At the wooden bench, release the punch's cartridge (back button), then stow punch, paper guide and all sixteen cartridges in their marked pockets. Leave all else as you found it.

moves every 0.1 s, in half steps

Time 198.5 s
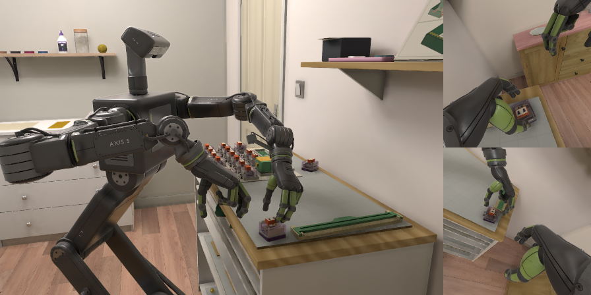C515 R501584435501600500600499506067t514506625i524588626m507588625r490541566l479539559e404546417 L537599466469594486459500591060t515491624i524416626m507416626r490459566l479461560e523541568

hold
hold
hold
L499496506
hold
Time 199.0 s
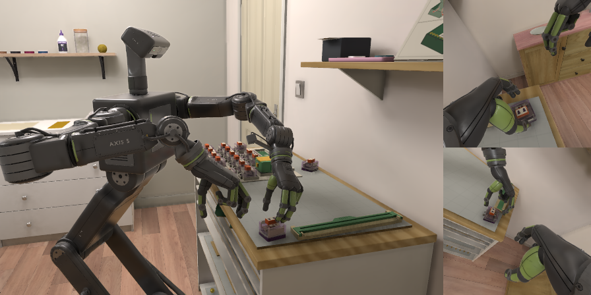C515 R501584435501600500600499506067t514506625i524588626m507588625r490541566l479539559e404546417 L537599466469594486459500591060t515491624i524416626m507416626r490459566l479461560e523541568

hold
L498498503
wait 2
L496510502
L496524502e501532498
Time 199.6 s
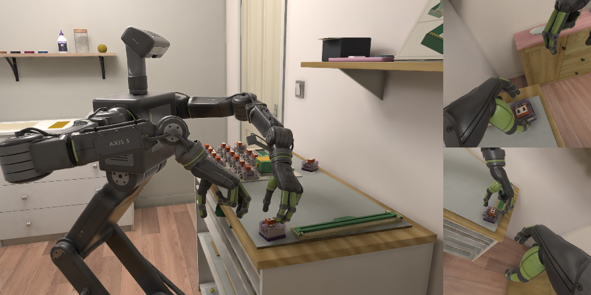C515 R501584435501600500600499506067t514506625i524588626m507588625r490541566l479539559e404546417 L536601466469594486459500591060t515491624i524416626m507416626r490459566l479461560e523541568

L496534502e502544497
L501536503e498546499
L498532503e497536501
L498520503498500499500e498524499
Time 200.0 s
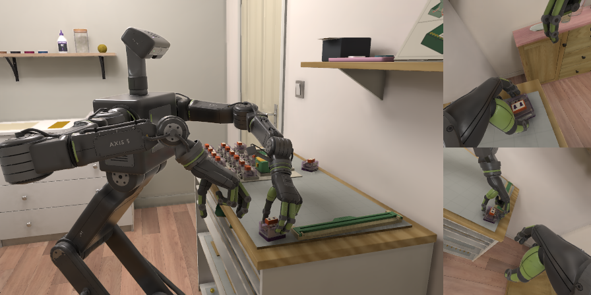C515 R501583435501600500600499506067t514506625i524588626m507588625r490541566l479539559e404546417 L537608466469594486459500591060t515491624i524416626m507416626r490459566l479461560e524550568

L499508502e499516495
hold
L496498502
hold
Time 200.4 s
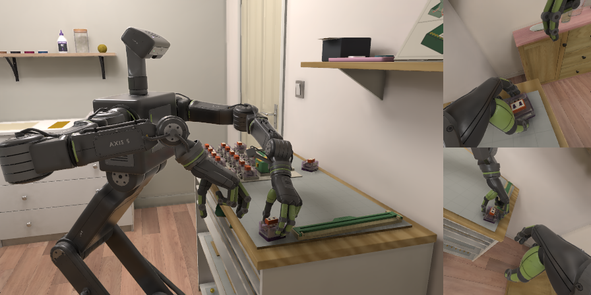C515 R501584435501600500600499506067t514506625i524588626m507588625r490541566l479539559e404546417 L537609466469594485459501591060t515491624i524416626m507416626r490459566l479461560e524552569

hold
L498498503500498500500t500495500i500505500m500506500
Li500510500e499508497
L499496502500496500500t500495500i500504500m500506500
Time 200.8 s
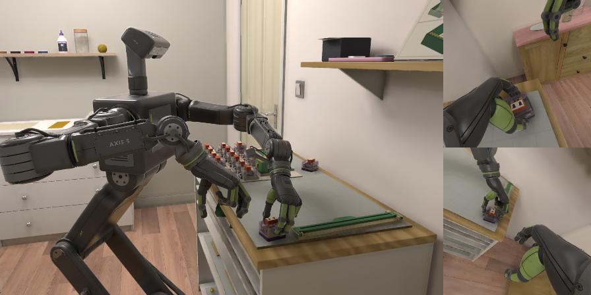C515 R501584435501600500600499506067t514506625i524588626m507588625r490541566l479539559e404546417 L536609466469594485458500591051t515487624i524422626m507421626r490459566l479461560e524552569

Lt500496500i500505500m500505500e498510499
L498496503500496500500t501494499i500504499m500504499
L498498503t502480497i499511498m499509497r500500498l500500498e498510499
L498496503500496500500t503467492i498516497m499515495r500500497e499510497
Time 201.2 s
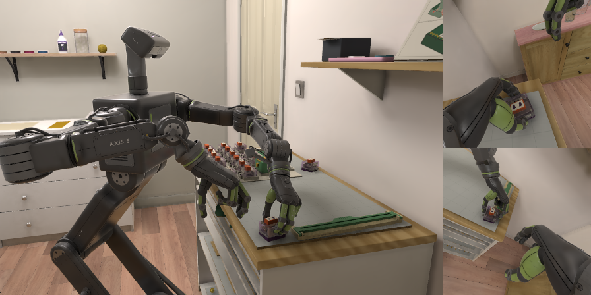C515 R501583435501600500600499506067t514506625i524588626m507588625r490541566l479539559e404546417 L537609466469594485456500590047t515486624i524424625m506423625r490459565l479461559e524553569

L499490502t503467492l501500497e498506503
L498476503t502468492i499517497m500515496r500500497e500504504
L498456508t502471493i499516497m500514496r500500497l501500497e503496506
L498432524t501475495i499514498m500512497r500500497e510478527
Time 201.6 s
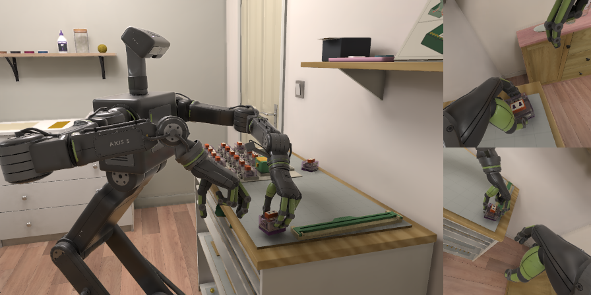C515 R501584435501600500600499506067t514506625i524588626m507588625r490541566l479539559e404546417 L536605467469594484455500589046t515485624i524424626m506423625r490459561l479461556e524554571

L498414543t501479496i499511498m500511497r500500497l500500498e517460542
L498416568500498500500t501482497i499510498m500509498l500500498e524452567
L496432588500498500500t501485498i499508499m500508498r500499497l500500498e521460584
L495454601500498500500t501487498m500507498l500499498e516470597
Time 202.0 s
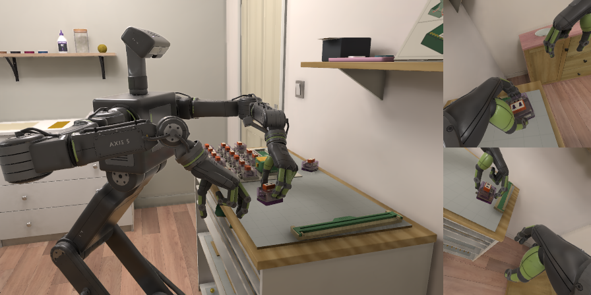C515 R501584435501600500600499506067t514506625i524588626m507588625r490541566l479539559e404546417 L536587482470594484454501589047t514486624i524424626m507423625r491459558l479460553e529545585

L494468607500496500500i500507499
L495484610502496501500t502484498i500508499r499499499l500499499
L495490613502494501500t502481497i499509498m499508498l500499499
L495496613502492501500t502480497i499510498m499509498r499499499
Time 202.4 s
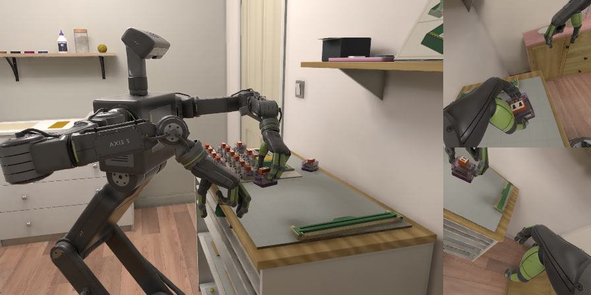C515 R501583435501600500600499506067t514506625i524588626m507588625r490541566l479539559e404546417 L536584502471594483450501587047t515486624i524424626m507423625r490458556l478459552e530542608

L494498612502492501500r500499499l500499499e480496604
L494498612502492501500t502479497e472494601
L494498612502490501500r500499500e463496605
L494500614502488501500
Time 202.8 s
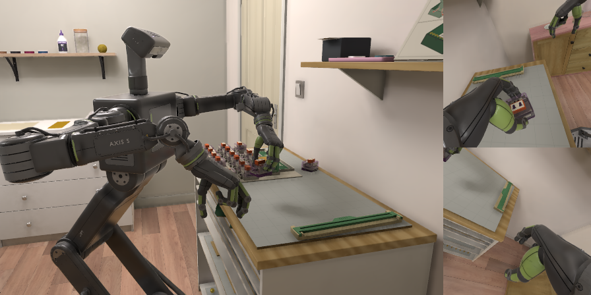C515 R501584435501600500600499506067t514506625i524588626m507588625r490541566l479539559e403546417 L535584529473594481443500582047t515486624i524424625m506423625r490457556l478458551e524542631

L495498613502488501500t502480497
L495500613502486501500
L495498610502486501500
L495498610504484500500
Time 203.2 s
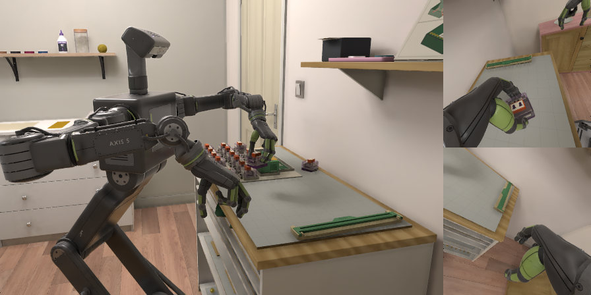C515 R501584435501600500600499506067t514506625i524588626m507588625r490541566l479539559e403546417 L534585553475595479435500576047t515486624i524424625m506424625r490457556l478458551e511543652

L495498613504482500500
L494498612502482501500
L494498612502480501500
L495498610504478500500
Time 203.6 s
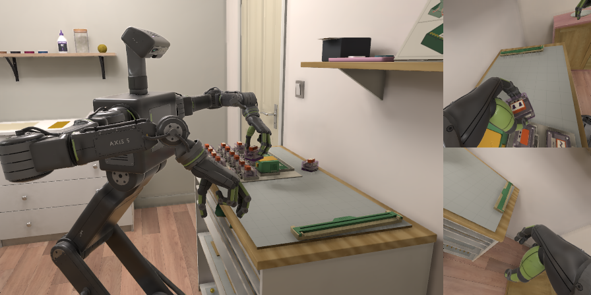C515 R501584435501600500600499506067t514506625i524588626m507588625r490541566l479539559e404546417 L533585577478595477424498565047t515486624i524424625m506424625r490457556l478458551e491545668

L495498610504478500500t502481497
L495498610503478502500
L496498608503476502500
Re500500500 L496498611503474502500e406514523
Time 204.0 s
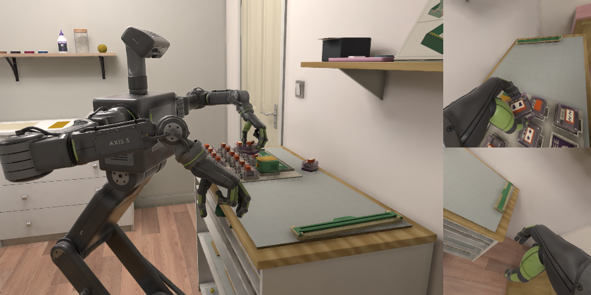C515 R501583435501600500600499506067t514506625i524588626m507588625r490541566l479539559e404546417 L533585597481595476415496553047t515486624i524424625m506424625r490457556l478458551e470546677

L495498610504472500500
L495498610504472500500
L496498611503470502500
L497498609503470502500e436510498
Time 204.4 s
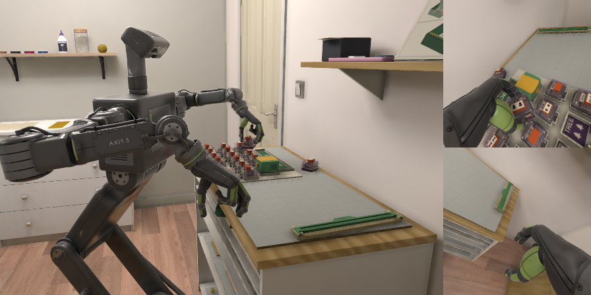C515 R501583435501600500600499506067t514506625i524588626m507588625r490541566l479539559e404546417 L532585621486596475406495533047t515486624i524424625m506424625r490457556l478458551e452549679

L497500609503468502500e442510497
L496502608505466503500e447504495
L496502608505466503500e452504495
L497506606505466503500e459502495
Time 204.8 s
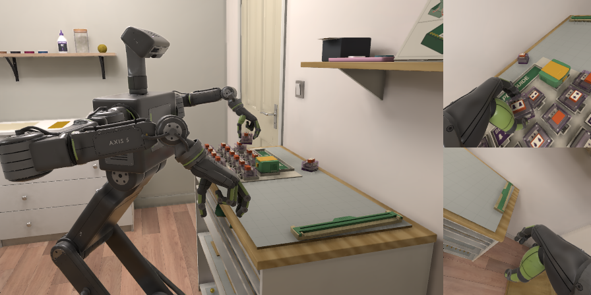C515 R501584435501600500600499506067t514506625i524588626m507588625r490541566l479539559e404545417 L531586647491596474400492506047t515486624i524424625m506424625r490457556l478458551e440550679

L495516605504464505500e471500495
L497528597502464504500e475498495
L499542587503468502500e480502495
L499554566503476502500
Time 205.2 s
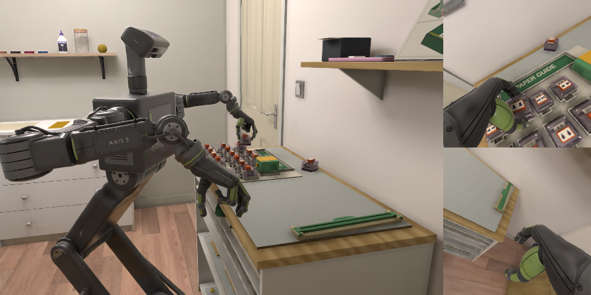C515 R501583435501600500600499506067t514506625i524588626m507588625r490541566l479539559e404545417 L530593668495596474402490481047t515486624i524424625m506424625r490457556l478458551e434551678

L498556543502484501500
L500548521502492501500
L500530507
L500514500
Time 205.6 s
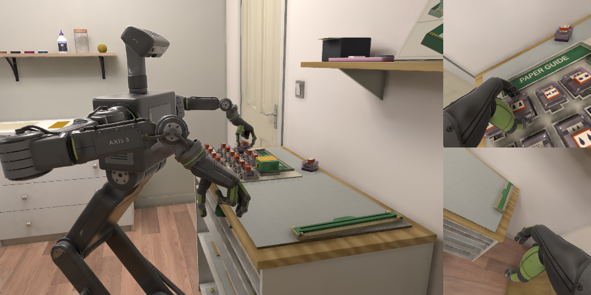C515 R501583435501600500600499506067t514506625i524588626m507588625r490541566l479539559e404545417 L530602672496597474403490476047t515486624i524424625m506424625r490457556l478458551e433551677

hold
hold
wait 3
L503498495
hold
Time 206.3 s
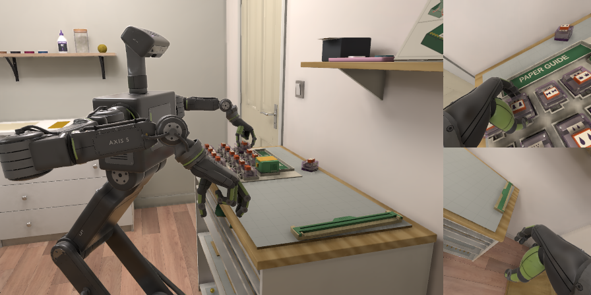C515 R501583435501600500600499506067t514506625i524588626m507588625r490541566l479539559e404545417 L530603672496597474403490476047t515486624i524424625m506424625r490457556l478458551e433551677

hold
hold
L504504498500498500500
L506510497
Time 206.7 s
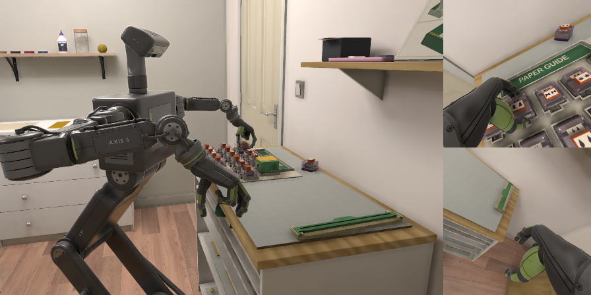C515 R501583435501600500600499506067t514506625i524588626m507588625r490541566l479539559e404545417 L531604671496597474404490476047t515486624i524424625m506424625r490457556l478458551e434551677

L509510496
L507508495498500499500
L504506498496500495500
L497506501494498490500
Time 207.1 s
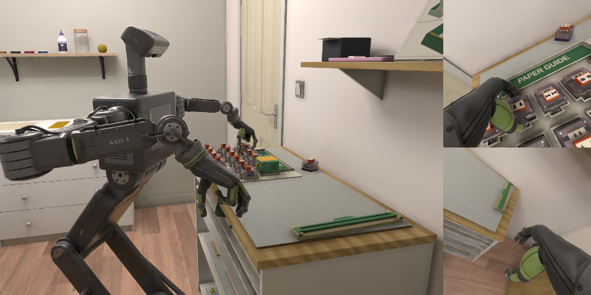C515 R501583435501600500600499506067t514506625i524588626m507588625r490541566l479539559e404545417 L532606671498596472403491476047t515486624i524424625m506424625r490457556l478458551e434551678

L492510502491498483500
L492512502489500480500
L495508501490500485500
hold
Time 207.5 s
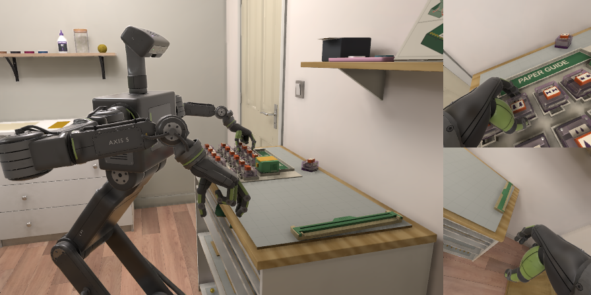C515 R501583435501600500600499506067t514506625i524588626m507588625r490541566l479539559e404545417 L531608671509594466403501475047t515486624i524424625m506424625r490457556l478458551e428555676

hold
hold
L501500498t501490499i499505499m500504499
Lt501500500i500501500m500501500
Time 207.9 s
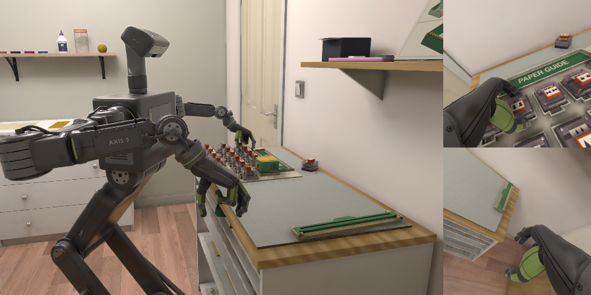C515 R501583435501600500600499506067t514506625i524588626m507588625r490541566l479539559e404545417 L531608671509594466403501475048t515486624i524424625m506423625r490457556l478458551e428555676

Lt500502500i500498500m500498500
L501494498t500504500i500496500m500496500
L501480498t500507500i500490500m500490500r500501502l500501501e500502500
L502464497502502501500i500492500m500492500r500500504l501503503
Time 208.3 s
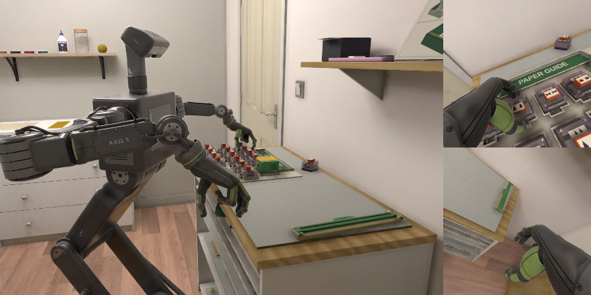C515 R501583435501600500600499506067t514506625i524588626m507588625r490541566l479539559e404545417 L531606671509594466403501475057t515491624i524419625m506418625r490457556l478458551e428555676

L514452487502506501500t500502500m500496500r500501504l500501504
L529446473504512500500i500499500r500502506l500501503
L551460455508522502500l501500505
L571476440511530501500r500500503
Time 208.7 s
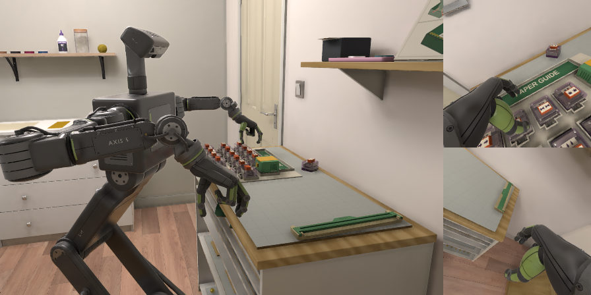C515 R501583435501600500600499506067t514506625i524588626m507588625r490541566l479539559e404545417 L539596664505595469401501487064t514493624i524414625m506414625r490459564l479461557e435552678

L580490433511532501500r500500502l501500504e596492513
L582496429512534500500t501499500r500500502l500500502e604494507
L582498429513534498500
L580498428513534498500
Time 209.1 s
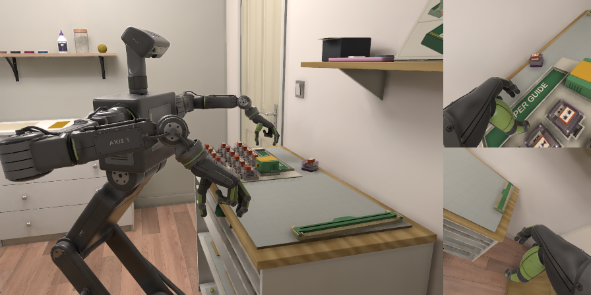C515 R501583435501600500600499506067t514506625i524588626m507588625r490541566l479539559e404545417 L556596650498597478401501513063t515492624i524414625m506414625r490459566l479461560e456550679

L577500429513534498500
L577498429511534497500
L579498430512534495500
L579498430510534494500
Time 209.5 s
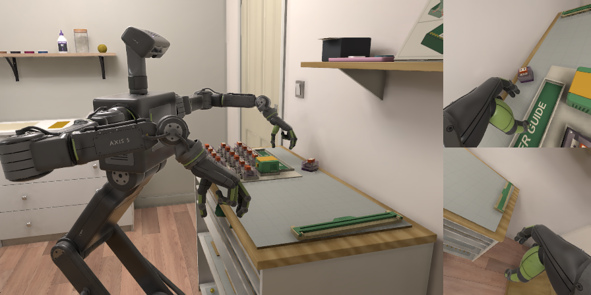C515 R501583435501600500600499506067t514506625i524588626m507588625r490541566l479539559e404545417 L573596635495599487407500538063t515492624i524414625m506414625r490459566l479461560e479546674

L576498431510534494500
L575498430511534493500
L573500433509532492500
L567502439508530493500e579494439
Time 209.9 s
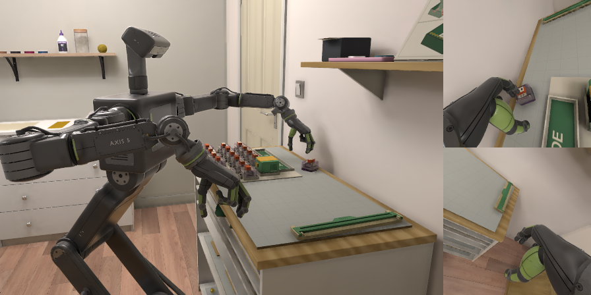C515 R502583435501600500600499506067t514506625i524588626m507588625r490541566l479539559e404545417 L589596621497600495420501559063t515492624i524414625m506414625r490459566l479461560e499545663

L555504448507526495500e562494443
L542506459506520494500e547496453
L526508475503512495500e529502470
L514506487502506497500e517506482
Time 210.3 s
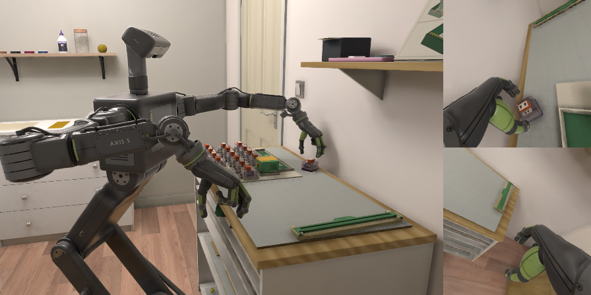C515 R502584435501600500600499506067t514506625i524588626m507588625r490541566l479539559e403545417 L598598613500600499428500569063t515492624i524414625m506414625r490459566l479461560e510544653

hold
hold
hold
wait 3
L497496501
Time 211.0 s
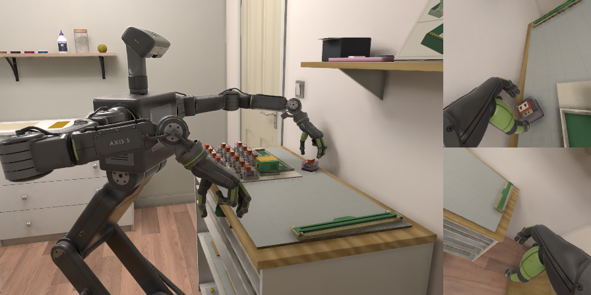C515 R501584435501600500600499506067t514506625i524588626m507588625r490541566l479539559e403545417 L598598613500600500428500570063t515492624i524414625m506414625r490459566l479461560e511545652

L496496502
hold
L497498501
hold
L498500499
L498510499500502500500
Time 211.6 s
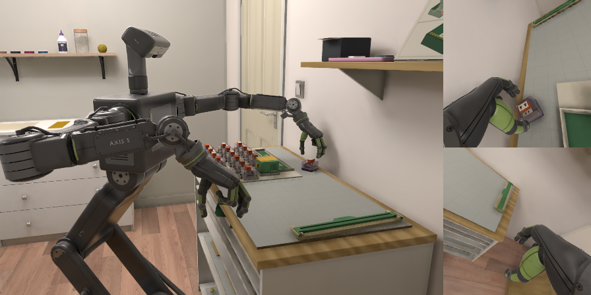C515 R501584435501600500600499506067t514506625i524588626m507588625r490541566l479539559e403545417 L598598613500600500428500570063t515492624i524414625m506414625r490459566l479461560e511545652

L497524501
L497534501
L497536501
L498530499
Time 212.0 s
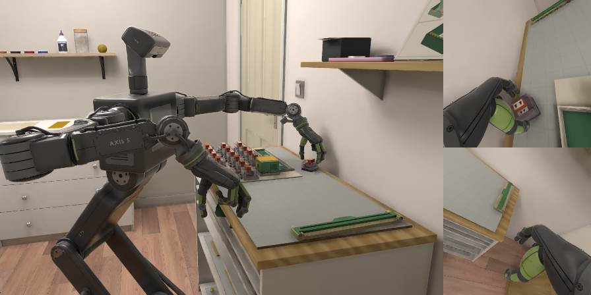C515 R501584435501600500600499506067t514506625i524588626m507588625r490541566l479539559e404545417 L598605613500600500429500570063t515492624i524414625m506414625r490459566l479461560e511548652

L498520499
L497510501
hold
hold
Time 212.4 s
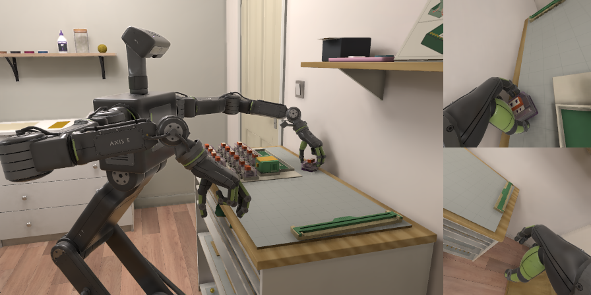C515 R501583435501600500600499506067t514506625i524588626m507588625r490541566l479539559e403545417 L598608613500600500429500570063t515492624i524414625m506414625r490459566l479461560e511549652

hold
L499498502500502500500t500489500i500511500m500511500
Lt500492500i500504500m500504499l500500499
L498498499500504500500t500497500i500503500m500503500l500501500
Lt500498500i500502500m500502500
